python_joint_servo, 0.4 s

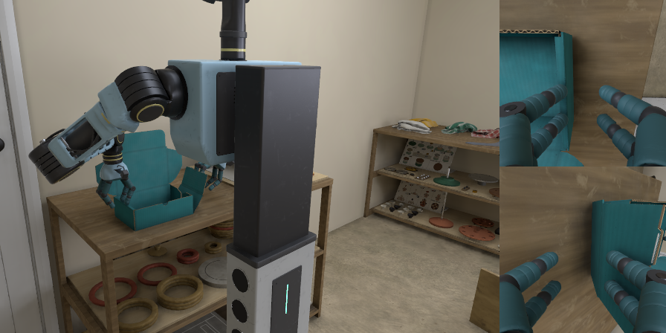R joints 22 48 -35 86 92 -71 -78, 458 -202 83, 2 66 -75, 1 75 66, 50, tips 18 -33 131, 19 33 131, -19 33 131, -19 -33 131. L joints 45 34 -62 94 55 -91 -41, 464 141 89, 0 -2 -100, 2 100 -2, 32, tips 18 25 131, 19 -24 131, -19 -25 131, -19 24 131. Torso joints 767. Base. Camera -687 622 565, 70 -65 -28, -68 -74 2
right.servo_j([0.387, 0.830, -0.606, 1.509, 1.602, -1.239, -1.369])
right.gripper.move(0.050)
right.move_thumb(0.018, -0.033, 0.131)
right.move_index(0.019, 0.033, 0.131)
right.move_middle(-0.019, 0.033, 0.131)
right.move_ring(-0.019, -0.033, 0.131)
left.servo_j([0.794, 0.588, -1.078, 1.638, 0.965, -1.585, -0.708])
left.gripper.move(0.032)
left.move_thumb(0.018, 0.025, 0.131)
left.move_index(0.019, -0.024, 0.131)
left.move_middle(-0.019, -0.025, 0.131)
left.move_ring(-0.019, 0.024, 0.131)
torso.move(0.767)
base.move(0.000, 0.000, 0.000)

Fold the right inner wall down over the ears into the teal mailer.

right.servo_j([0.458, 0.746, -0.682, 1.634, 1.466, -1.229, -1.132])
right.move_middle(-0.019, 0.034, 0.131)
right.move_ring(-0.019, -0.034, 0.131)
left.servo_j([0.790, 0.576, -1.097, 1.618, 0.939, -1.577, -0.704])
left.gripper.move(0.036)
left.move_index(0.019, -0.028, 0.133)
left.move_middle(-0.019, -0.029, 0.133)
